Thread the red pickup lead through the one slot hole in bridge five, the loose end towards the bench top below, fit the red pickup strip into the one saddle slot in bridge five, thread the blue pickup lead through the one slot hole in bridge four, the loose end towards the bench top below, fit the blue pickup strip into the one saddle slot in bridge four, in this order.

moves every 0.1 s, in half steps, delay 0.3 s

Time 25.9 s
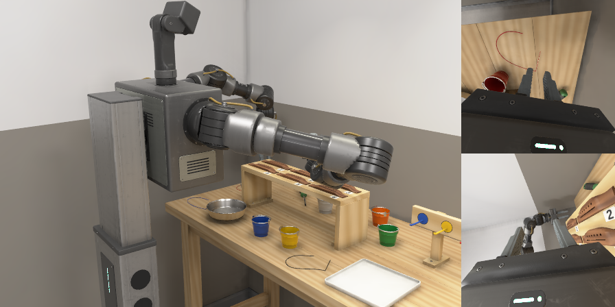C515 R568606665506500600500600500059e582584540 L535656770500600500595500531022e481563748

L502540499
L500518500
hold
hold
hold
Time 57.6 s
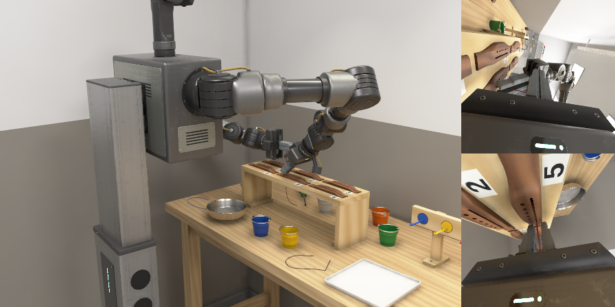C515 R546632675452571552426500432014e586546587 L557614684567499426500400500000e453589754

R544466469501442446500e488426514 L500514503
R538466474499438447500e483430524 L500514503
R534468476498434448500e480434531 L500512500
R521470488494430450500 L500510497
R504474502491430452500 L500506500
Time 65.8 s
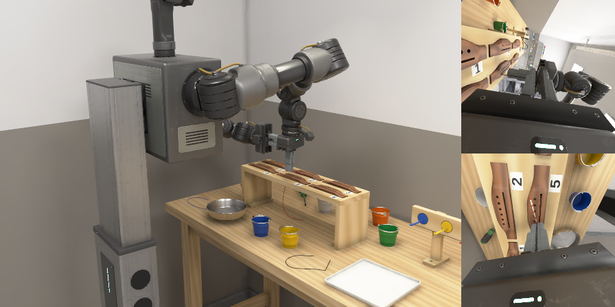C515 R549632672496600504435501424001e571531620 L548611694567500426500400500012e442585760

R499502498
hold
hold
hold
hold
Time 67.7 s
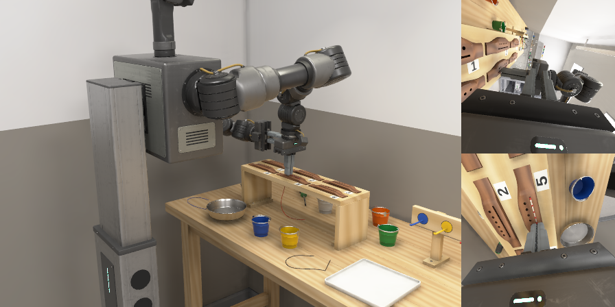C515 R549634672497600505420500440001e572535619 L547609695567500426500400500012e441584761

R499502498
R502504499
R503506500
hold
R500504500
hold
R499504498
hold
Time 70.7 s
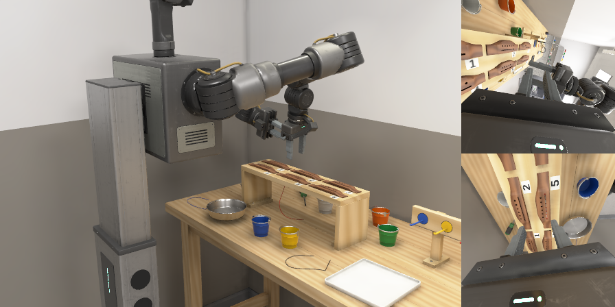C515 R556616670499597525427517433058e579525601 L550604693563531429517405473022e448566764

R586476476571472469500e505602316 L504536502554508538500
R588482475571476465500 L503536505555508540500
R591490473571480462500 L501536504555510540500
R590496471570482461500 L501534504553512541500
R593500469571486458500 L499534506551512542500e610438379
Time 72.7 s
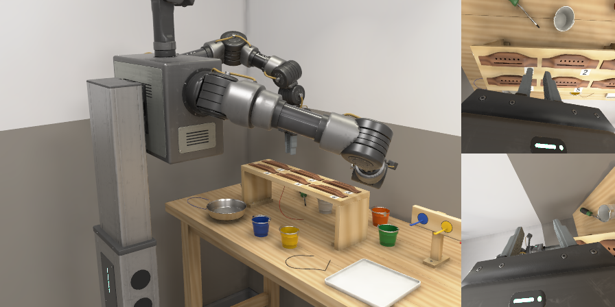C515 R604606656506500600500600500060e579572536 L553622694500600500543500410022e502527720

B499500503
B495500513
B488500528
R494498502 B481499544
R492496503 L492496503 B475499557
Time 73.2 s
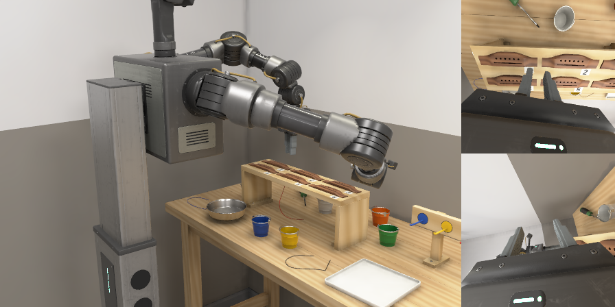C515 R604606656505500600500600500060e579572537 L553622694500600500543500410022e502527720

R491496504 B471498567
L494498502 B469498572
B468498575
B468498572
B470498568
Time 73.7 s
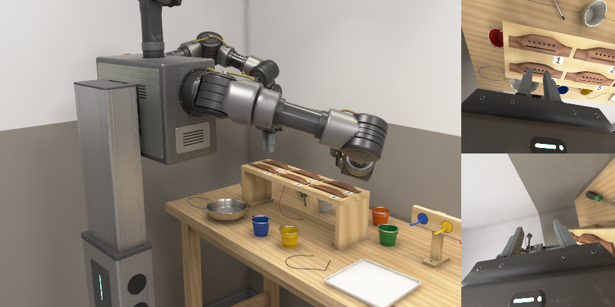C515 R587606676489500599500600500060e582572554 L530622705500600500557500418022e475527722

B474498560
B479499548
R503500500 B486499532
L507502500 B492500518
R509502499
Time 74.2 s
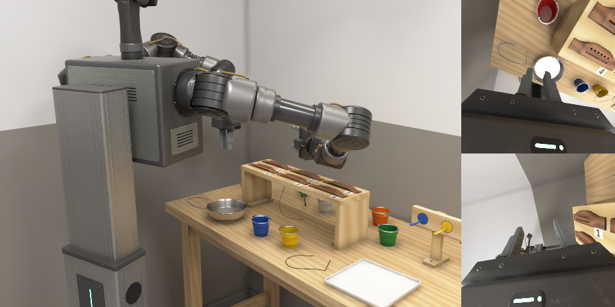C515 R553606700464500593500600500060e580572581 L491622714500600500576500435022e434527716

R506502498
R503502498
hold
L497498500
hold
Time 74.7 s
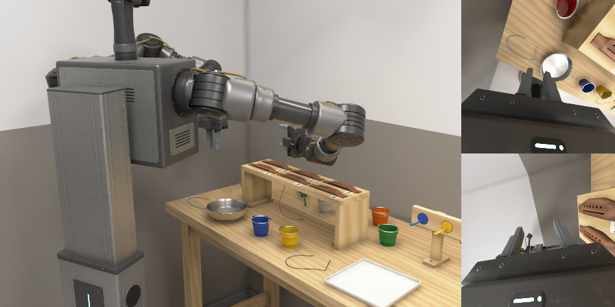C515 R545606704459500591500600500060e579572587 L482622714500600500580500440022e425527713

hold
hold
L494546502
L486592505500498500500
L483630504
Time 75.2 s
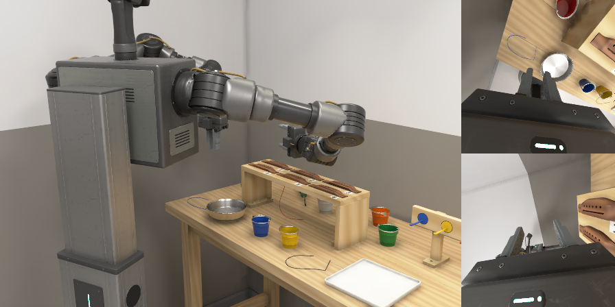C515 R545606704459500591500600500060e579572586 L482622714500600500580500440022e425527713

L491634504
L497638500502498499500
L500636500
L499632498
L498618501
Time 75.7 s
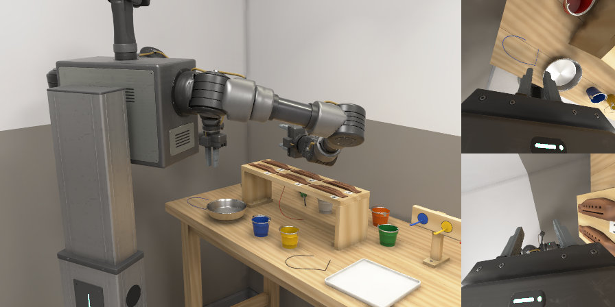C515 R545606704459500591500600500060e579572586 L480642715500600499580500440022e427542715

L498600501
L498574501
L500542500
hold
L500502500
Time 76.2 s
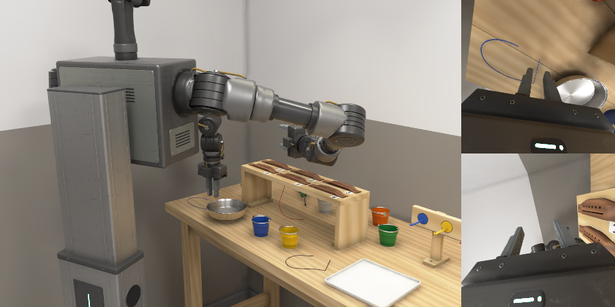C515 R545606704459500591500600500060e579572586 L480672715500600500581500441022e431565710

hold
hold
hold
hold
L497498502
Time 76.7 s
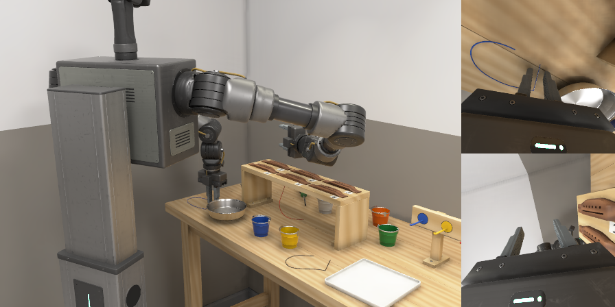C515 R545606704459500591500600500060e579572586 L480677715500600500581500441022e431569708

hold
hold
L498500501
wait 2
L500502500
L502504499
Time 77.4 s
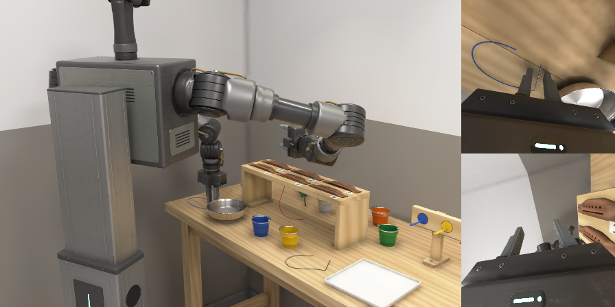C515 R545606704459500591500600500060e579572586 L480677716500600500581500441022e431569708

L503508498
L503510498
L502510499
L502508499
L500508500
L499508498
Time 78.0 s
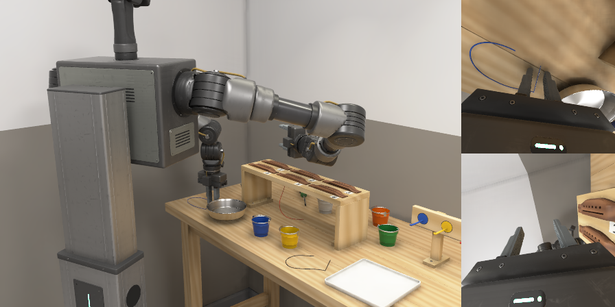C515 R545606704459500591500600500060e579572586 L480678715500600500581500441022e432570708

L500500500
hold
hold
hold
hold
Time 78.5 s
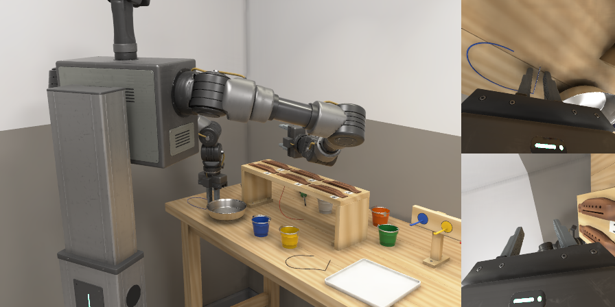C515 R545606704459500591500600500060e579572586 L480679715500600500581500441022e432571707

hold
L499500498500500500493
hold
hold
L500500500500500500494
hold
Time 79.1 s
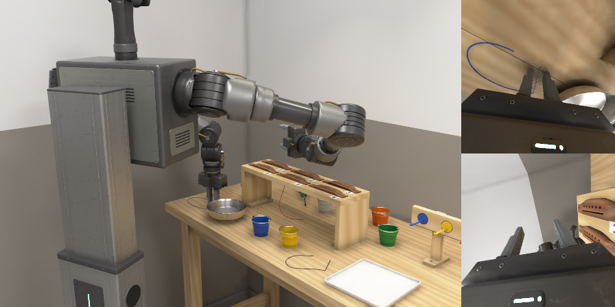C515 R545606704459500591500600500060e579572586 L480679715500600500581500441015e432571707

L500500500500500500497
hold
L500500500500500500497
hold
hold
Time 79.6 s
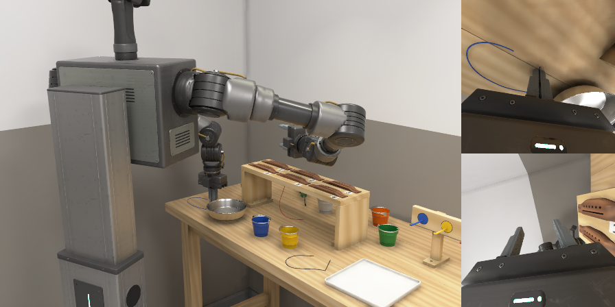C515 R545606704459500591500600500060e579572586 L480679715500600500581500441001e432571707

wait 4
R498494501 L500472500
R498488501 L500444500
R497484502 L501412502
R496486501 L499400498498498497500
R497486502 L502384499496496491500
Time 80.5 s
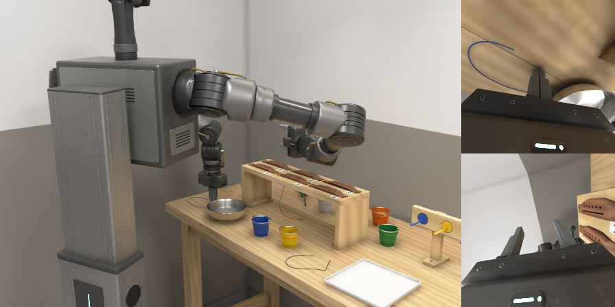C515 R545606704459500591500600500060e579572586 L480676715500600500581500441000e432570707

R498488501 L504376499493496483500
R497490502 L507370500488496476500
R497496502 L510368498484494467500
R497500502 L514364495479490456500
R497504502 L515364494476488448500
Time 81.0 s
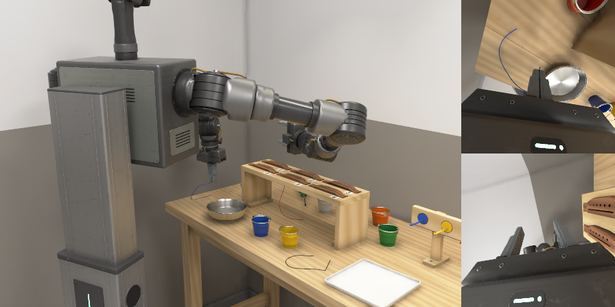C515 R545603704459500591500600500060e579571586 L481651715508600498582492443000e424552716

R494504502 L517360496473488443500
L519358496470490440500
R497498502 L519354496469490439500
R498496501 L519356496468490440500
R498496501 L525356497466490441500e404530509
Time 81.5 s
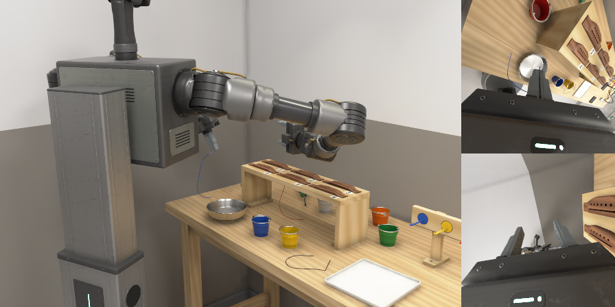C515 R544603705459500591500600500060e579571587 L485619714545588484575453454000e397541728

R497498502 L530362498466492441500e428540502
R497504502 L542370497469494446500e461538500
R500508503 L553380499471496452500e493536500
R498514501 L570390499475496457500
R500514503 L585398499479496463500
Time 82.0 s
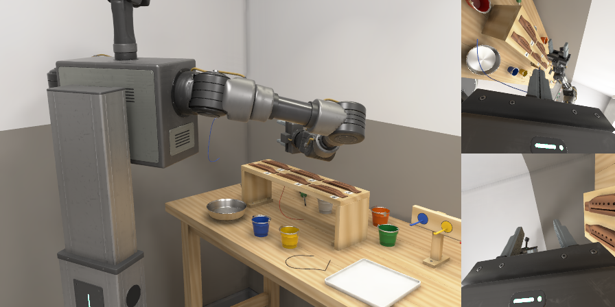C515 R543602705459500591500600500060e579571587 L490585713580551470546414476000e372546731

R498514501 L599408502484498474500
R498512501 L599422502491498487500
R498510501 L570450499
L532478497
L503496500500500497500
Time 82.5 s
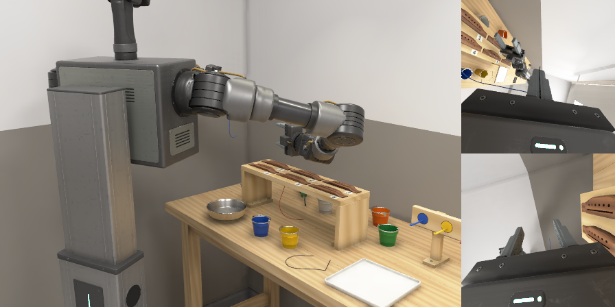C515 R543605706459500591500600500060e578572588 L509561713591521466520402493000e379552731

hold
R497498500
hold
hold
hold
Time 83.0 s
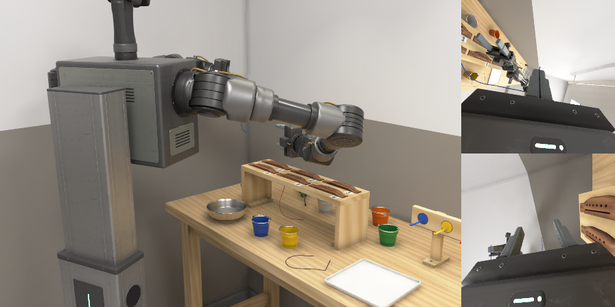C515 R542606706459500591500600500060e578573589 L515556713592519466518402493000e387550730

R500500500500498500500 L500500500
hold
R498500501
hold
hold
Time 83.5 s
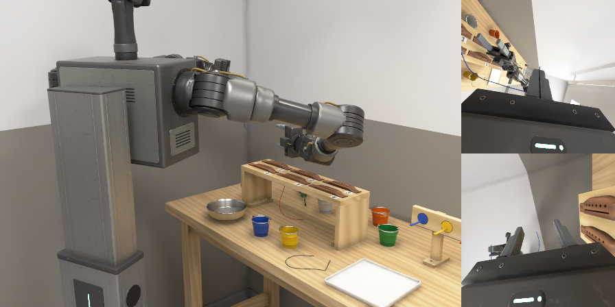C515 R543606706458500591500600500060e578573588 L515556713592519466518402493000e387550730

hold
hold
R456492497488502504468
R413486495477504509500
R385480493469504512500e504472517
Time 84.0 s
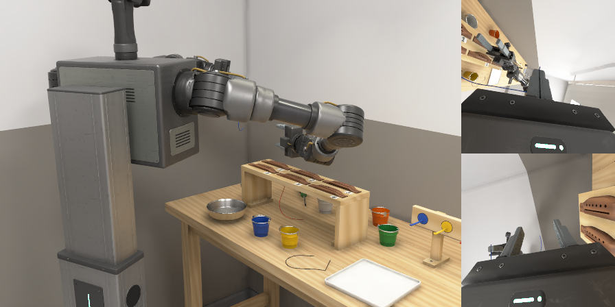C515 R543606706458500591500600500060e578573589 L515556713592519466518402493000e387550730

R389484495471504511500e501476529
R402488500477504509500e496484537
R419494506485502506500e493494542
R435496512
R450498516
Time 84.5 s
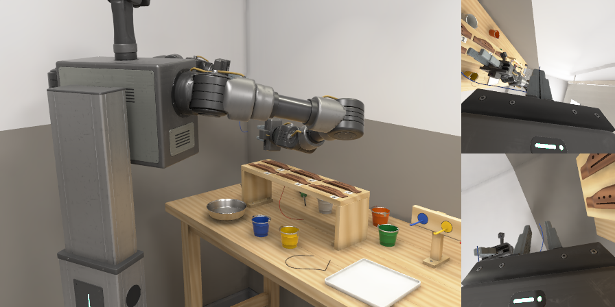C515 R522603705460514591492598482028e579569591 L515556713592519466518402493000e387550730

R469498512498500501500
hold
hold
hold
hold
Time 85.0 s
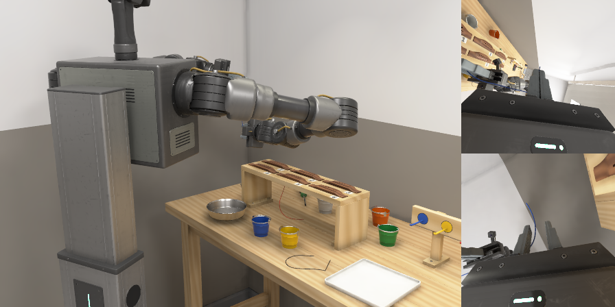C515 R510603708461518590490597476028e577570600 L515556713592519466518402493000e387550730

hold
hold
hold
hold
hold
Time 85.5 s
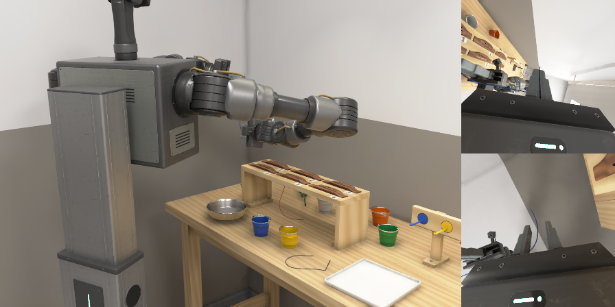C515 R510603708461518590490597476028e577569600 L515556713592519466518402493000e387550730

hold
hold
hold
hold
hold
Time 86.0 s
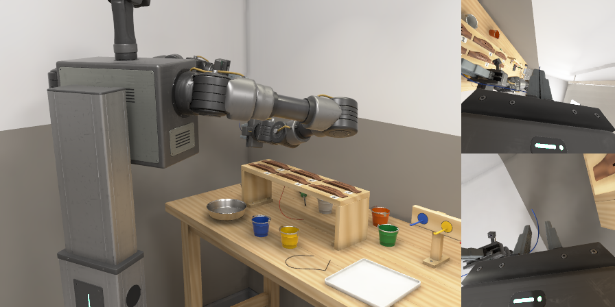C515 R510603708461518590490597476028e577569600 L515556713592519466518402493000e387550730

R501498502500500500479
R502498503
hold
R501500502
hold
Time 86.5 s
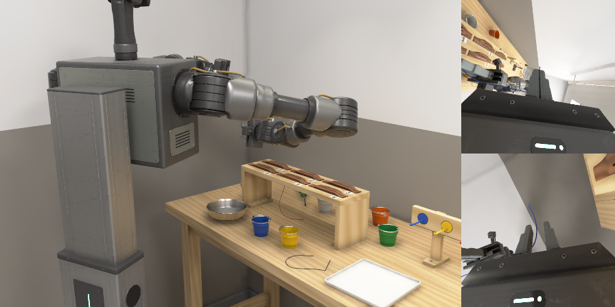C515 R510603708461518590490597476016e577569600 L515556713592519466518402493000e387550730

hold
hold
hold
hold
R500500500500500500497
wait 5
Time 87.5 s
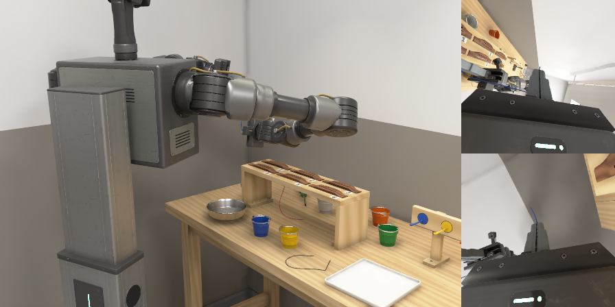C515 R510603708461518590490597476000e577569600 L515556713592519466518402493000e387550730

R506510501477498509500 L506504505
R512520504451498517500 L514510512
R521524505436500523500 L519516516499500498500
R519528503431500524500 L519518516
R521528502430500525500e492424545 L517518517499498498500
R520524501431500524500 L517516517499498498500
R519522499431500524500 L517516517
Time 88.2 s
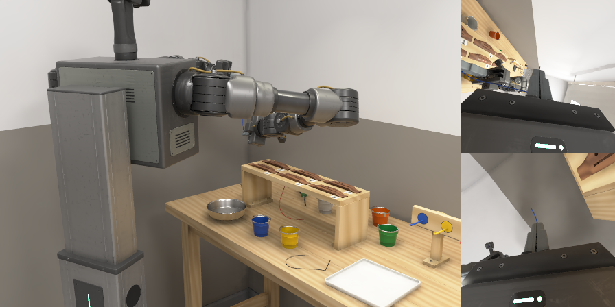C515 R512606709457535583482587454000e578561602 L517558714592519466518402493000e389551730

R518522497431500524500 L519516516499500496500
R519520499431498524500 L519516516
R519520499431498524500 L519516516
R516520499431498524500 L519514516499500498500
R515518497433500523500 L517516517
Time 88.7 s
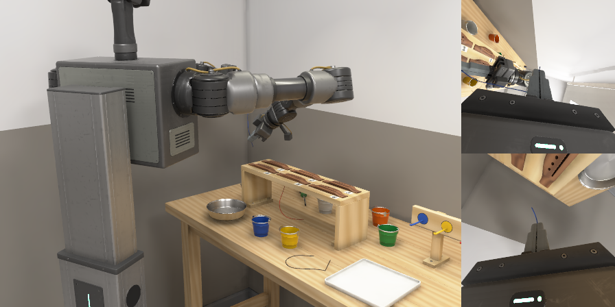C515 R517612709447565555468544416000e574548614 L521562718592517466516401494000e394554729

R513516498440500522500 L517518517499500498500
R510518498451498517500 L519518516
R506522498466498511500 L519522516499500498500
R504526499480498507500 L519526516500498497500
R502530499491500504500 L518530515499498496500
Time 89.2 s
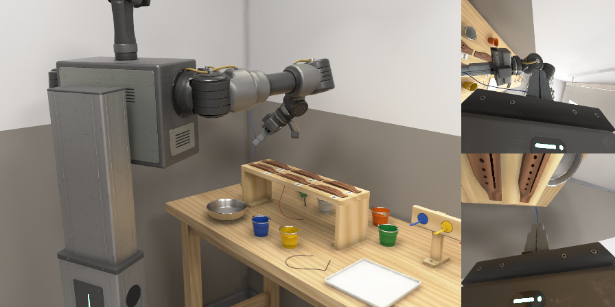C515 R521616708432572516465488407000e562544633 L526566722593515466515401495000e399556727

R499528498 L518528515
R499520498 L511520509
L505508504
R500502500 L500502500
hold
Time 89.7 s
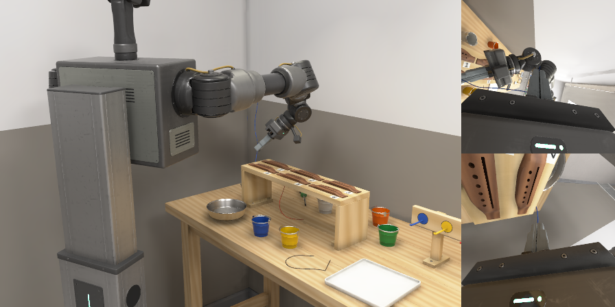C515 R522622708428569504467470411000e553548643 L530572726593513466512401496000e404560725

hold
hold
R500502500510500493500 L491496484508500494500
R500502500519500489500 L483492468518500490500
R502500499526500484500 L475488457524500486500
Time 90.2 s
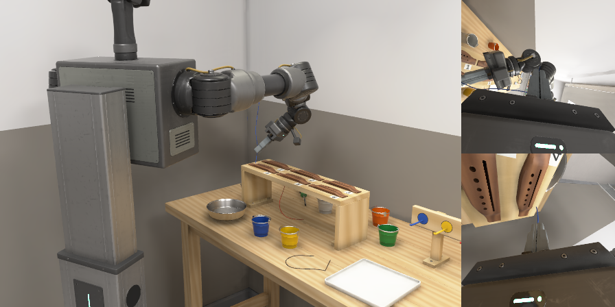C515 R522623708428569504467470411000e553549643 L531573727593513466512401496000e405561725

R502498499526500484500e541490454 L473486455524502486500e461498510
R501498502524500486500 L475486457522502487500
R500500503521500488500 L476488463521500488500
R501504502514500492500 L484494474516500491500
L491502487508500494500
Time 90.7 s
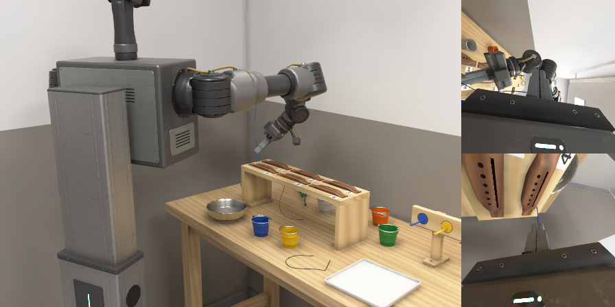C515 R522623708434574513465486407000e560548636 L527572720594510468505402483000e398562727

hold
hold
hold
hold
hold
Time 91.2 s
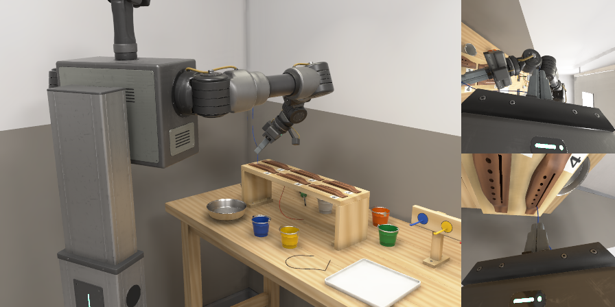C515 R523624708438576521465497407000e564547632 L524570715595507469498404472000e394562728

R498502501
L500502500
R498504501
L500504500
R500506500 L499504498
R500506500 L499506498
R500508500 L500508500
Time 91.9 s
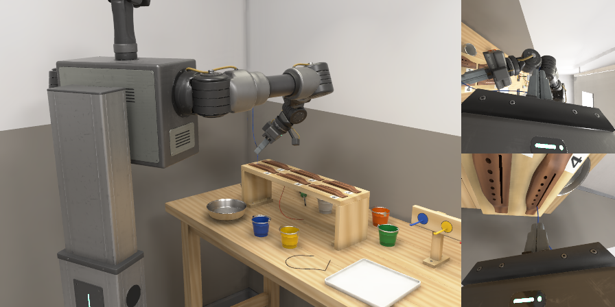C515 R522624709438576521465497407000e563547632 L524571715595507469498404472000e394562728

R500506500 L500508500
hold
hold
hold
R498506497505500497500 L501506502496500501500
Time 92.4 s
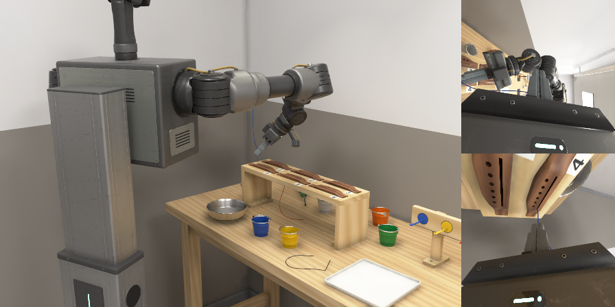C515 R522626709438576521465497407000e563548632 L524572715595507469498404472000e394563727

R498512497509498496500 L505514507491502501500
R497518495509498496500 L509524509484502501500
R498520497509500496500 L511528512478502501500
R499524496514500495500 L512532514472502502500
R499524496514500495500 L511530516472502502500
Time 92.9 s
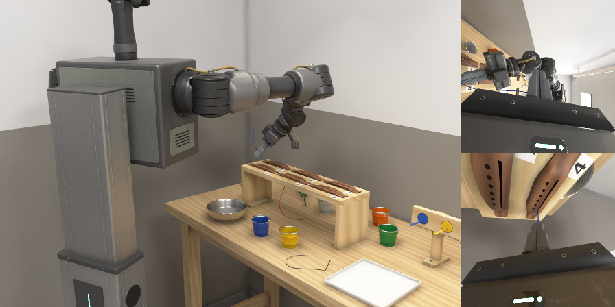C515 R522627708439576523465501406000e564549631 L524574715594507468499403476000e395565727

R499518496500500500500 L511522512475502503500
R499512496485500506500 L510514510481500501500
R499506498483500507500 L505504507488500501500
R497504500
L498502501
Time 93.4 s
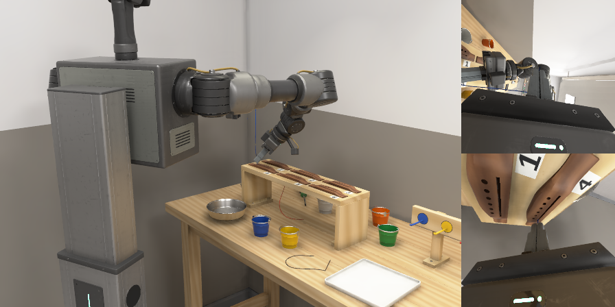C515 R522632707441576527465506406000e566553628 L527580718594502465500400496000e399572724

L500504497
L500504497
hold
hold
hold
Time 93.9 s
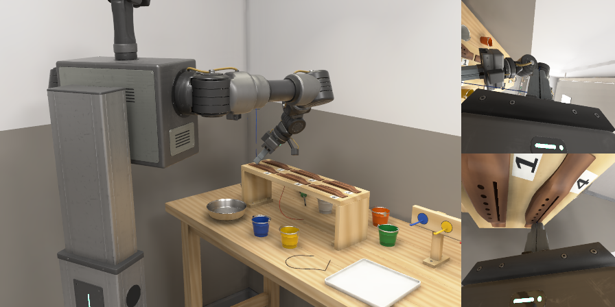C515 R522633707439576523465500406000e564553631 L527581719594501465500400500000e400574724

hold
R500498500500500500540
hold
L500500500
hold
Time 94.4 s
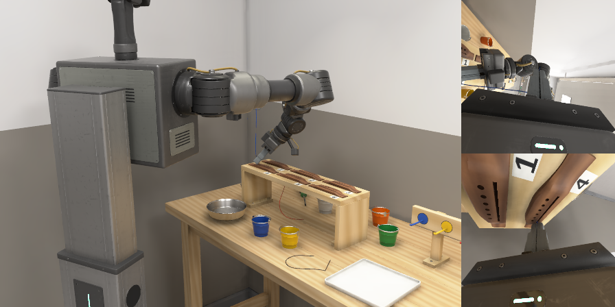C515 R522633707439576523465500406000e564553631 L527582719594501465500400500000e400574724

hold
hold
R499488498501500502500
R497468500503500505500
R496450501504500509500
R496442501502500510500
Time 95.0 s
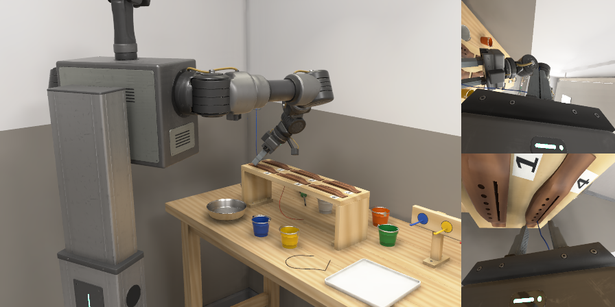C515 R522633707439576522465500406040e564553631 L527582719594501465501400500000e400574724

R496454501503500508500
R498472501
hold
hold
hold
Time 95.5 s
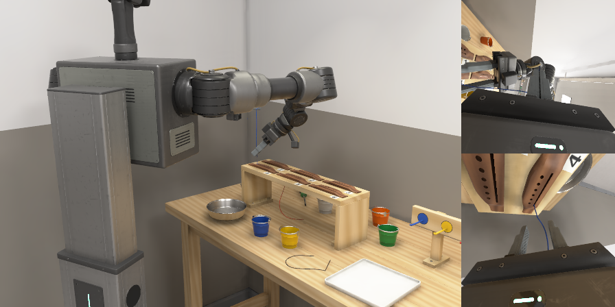C515 R521623707435572524465500406040e566550628 L527582719594501465501400500000e400574724

R500500500500500503460
hold
R498500501500500500500
hold
hold
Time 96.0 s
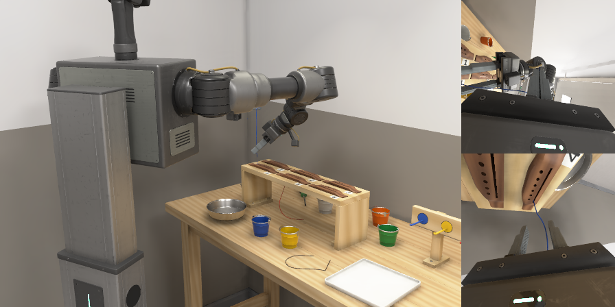C515 R521622707434571525465500406040e566550628 L527582719594501465501400500000e400574724

hold
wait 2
R499504498 L500504500
R496510498 L500510500
R495520496 L500520500
R496526498e498510504 L500526500
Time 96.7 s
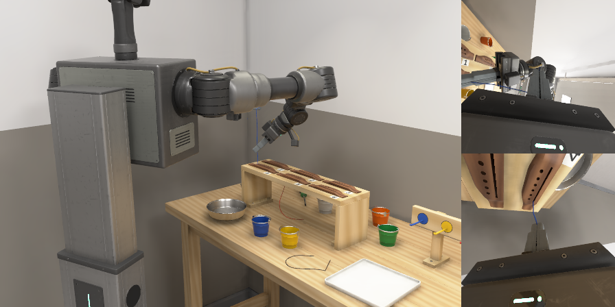C515 R521622708434571525465500406000e566550628 L527582719594501465501400500000e400574724

R498534501e493516505 L500534500
R501536502e494516509 L499536498
R501536502 L499536498
R504532502 L500530500
R503520500 L500520500
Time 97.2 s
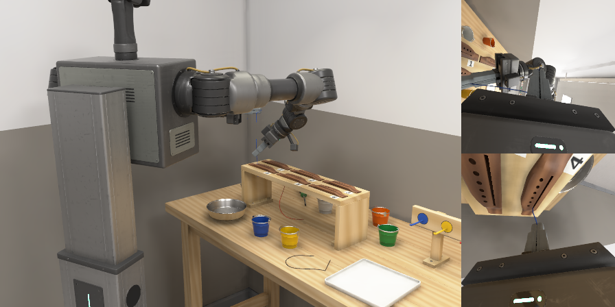C515 R520627707434571525465500406000e566552629 L527586719594501465501400500000e400576723

L500508497
hold
L499500498
hold
hold
